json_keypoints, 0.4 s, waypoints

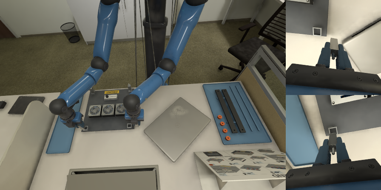R 623 -365 844, -1 0 -100, -19 98 0, 19. L 567 -35 849, 0 1 -100, -11 99 1, 19. Base. Camera 872 92 1598, -55 -13 -83, -15 99 -6
{"right": {"points": [624.1, -365.2, 963.6, 626.7, -384.4, 843.6, 619.4, -346.1, 843.7]}, "left": {"points": [567.2, -35.9, 968.8, 565.3, -15.8, 848.9, 569.7, -54.5, 848.7]}, "base": [0.0, 0.0, 0.000]}

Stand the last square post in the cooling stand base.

{"right": {"points": [624.6, -363.9, 962.6, 625.6, -374.1, 842.6, 621.8, -354.1, 842.6]}, "left": {"points": [570.1, -89.0, 971.1, 569.6, -79.4, 851.0, 573.3, -99.1, 851.1]}}
